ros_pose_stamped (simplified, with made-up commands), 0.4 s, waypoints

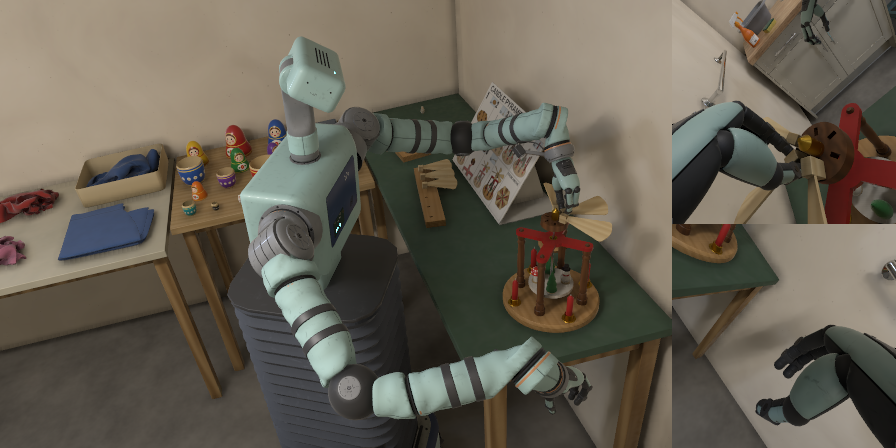R 575 -273 942, -1 0 -100, 72 70 0, 35, tips 12 15 104, 18 63 106, 4 63 105. L 555 162 1070, 1 -5 -100, -54 84 -5, 3, tips 13 -28 105, 13 -49 105, 5 -38 53. Base. Camera 548 -1029 1897, -35 74 -57, 93 32 -16
right_pose: {position: {x: 0.5746, y: -0.2727, z: 0.9419}, orientation: {x: -0.390, y: -0.921, z: 0.000, w: 0.003}}
right_gripper: {position: 0.0355}
right_thumb: {thumb_x: 0.0125, thumb_y: 0.0150, thumb_z: 0.1043}
right_index: {index_x: 0.0183, index_y: 0.0631, index_z: 0.1057}
right_middle: {middle_x: 0.0038, middle_y: 0.0630, middle_z: 0.1051}
left_pose: {position: {x: 0.5550, y: 0.1622, z: 1.0699}, orientation: {x: 0.282, y: -0.959, z: 0.025, w: 0.001}}
left_gripper: {position: 0.0026}
left_thumb: {thumb_x: 0.0125, thumb_y: -0.0282, thumb_z: 0.1047}
left_index: {index_x: 0.0135, index_y: -0.0493, index_z: 0.1054}
left_middle: {middle_x: 0.0054, middle_y: -0.0375, middle_z: 0.0532}
base: {forward: 0.0000, left: 0.0000, turn_left: 0.000}

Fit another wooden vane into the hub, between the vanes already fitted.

right_pose: {position: {x: 0.5742, y: -0.2728, z: 0.9420}, orientation: {x: -0.390, y: -0.921, z: 0.000, w: 0.002}}
right_gripper: {position: 0.0351}
right_thumb: {thumb_x: 0.0125, thumb_y: 0.0151, thumb_z: 0.1043}
right_index: {index_x: 0.0182, index_y: 0.0631, index_z: 0.1056}
right_middle: {middle_x: 0.0038, middle_y: 0.0631, middle_z: 0.1050}
left_pose: {position: {x: 0.5546, y: 0.1621, z: 1.0694}, orientation: {x: 0.282, y: -0.959, z: 0.025, w: 0.001}}
left_gripper: {position: 0.0088}
left_thumb: {thumb_x: 0.0124, thumb_y: -0.0235, thumb_z: 0.1047}
left_index: {index_x: 0.0124, index_y: -0.0541, index_z: 0.1054}
